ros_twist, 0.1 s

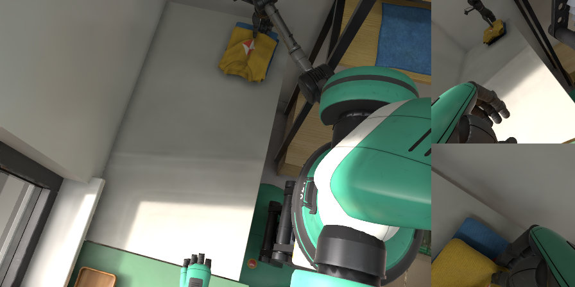R 299 -664 69, 4 33 -94, -9 -94 -33, 0, tips 16 38 126, 22 53 126, 3 50 127, -13 47 122, -28 49 110. L 276 219 149, 2 -14 -99, -10 99 -14, 28, tips 15 -25 124, 21 -68 125, 4 -69 125, -12 -69 122, -28 -71 109. Base. Camera 247 195 1199, 8 -32 -94, -97 -24 0

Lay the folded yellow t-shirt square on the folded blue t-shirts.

right_twist: {linear: {x: -0.006, y: -0.012, z: -0.013}, angular: {x: 0.00, y: 0.00, z: 0.00}}
right_gripper: {position: 0.000}
right_thumb: {thumb_x: 0.000, thumb_y: 0.000, thumb_z: 0.000}
right_index: {index_x: 0.000, index_y: 0.000, index_z: 0.000}
right_middle: {middle_x: 0.000, middle_y: 0.000, middle_z: 0.000}
right_ring: {ring_x: 0.000, ring_y: 0.000, ring_z: 0.000}
right_little: {little_x: 0.000, little_y: 0.000, little_z: 0.000}
left_twist: {linear: {x: 0.000, y: 0.000, z: 0.000}, angular: {x: 0.00, y: 0.00, z: 0.00}}
left_gripper: {position: 0.028}
left_thumb: {thumb_x: 0.000, thumb_y: 0.000, thumb_z: 0.000}
left_index: {index_x: 0.000, index_y: 0.000, index_z: 0.000}
left_middle: {middle_x: 0.000, middle_y: 0.000, middle_z: 0.000}
left_ring: {ring_x: 0.000, ring_y: 0.000, ring_z: 0.000}
left_little: {little_x: 0.000, little_y: 0.000, little_z: 0.000}
cmd_vel: {linear: {x: 0.000, y: 0.000}, angular: {z: 0.00}}
